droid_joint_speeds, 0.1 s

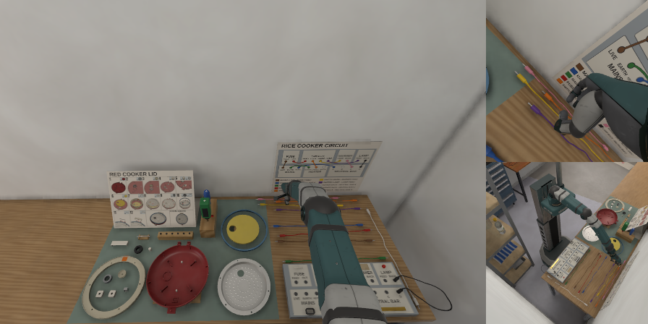R joints -2 88 45 10 -9, 795 38 99, 1 -9 -100, 99 16 -1, 13, tips 18 27 106, 17 66 108, 7 44 74. Torso joints 867. Base. Camera 24 182 1026, 74 8 -66, 10 -99 0

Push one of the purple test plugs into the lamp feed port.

[0.00, -0.01, 0.02, -0.01, 0.00, 0.87, 0.000, 0.000, 0.000, 0.000, 0.000, 0.000, 0.000, 0.000, 0.000, 0.000, 0.000, 0.000, 0.00]
